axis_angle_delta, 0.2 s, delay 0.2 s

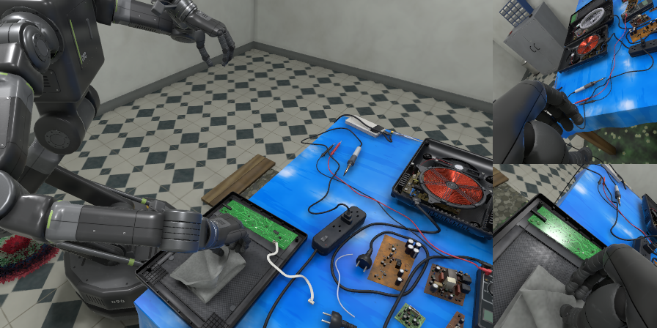R 423 -452 40, 5 6 -100, 71 70 8, 14, tips 15 34 125, 21 62 125, 4 62 125, -13 62 121, -28 63 109. L 435 -23 326, 16 -7 -98, -93 33 -17, 28, tips 15 -25 124, 21 -68 125, 4 -68 125, -12 -69 122, -28 -71 109. Camera 428 -914 667, 8 77 -63, 99 -10 0

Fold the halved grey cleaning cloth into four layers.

right position: -0.2 -0.3 0.0; rotation: -0.56 -0.71 -0.42 0.1; gripper: 0.1; thumb: 0.0 0.6 0.0; index: 0.0 -0.8 0.0; middle: 0.0 -0.8 0.0; ring: 0.0 -0.8 0.0; little: 0.0 -1.0 0.0
left position: 0.0 0.0 0.0; thumb: 0.0 0.0 0.0; middle: 0.0 -0.1 0.0; ring: 0.0 0.0 0.0; little: 0.0 0.0 0.1
